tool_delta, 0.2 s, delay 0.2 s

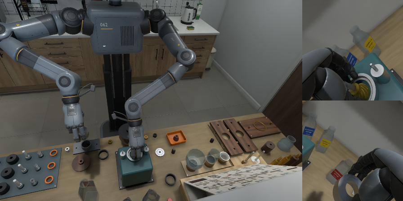R -250 621 449, 0 100 0, 26 0 -97, 51, tips 17 13 123, 27 80 125, 6 80 124, -14 43 56. L -19 727 429, 3 100 -2, -26 2 97, 36, tips 16 -21 124, 26 -73 125, 6 -73 125, -13 -41 62. Base. Camera 915, 6 68 73, 100 -8 0

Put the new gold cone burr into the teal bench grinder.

R500500499500500500486t502521497i500491499m500490498r500500500 L490505440500500500501t500501500i500500500m500500500r500502505 B500500500
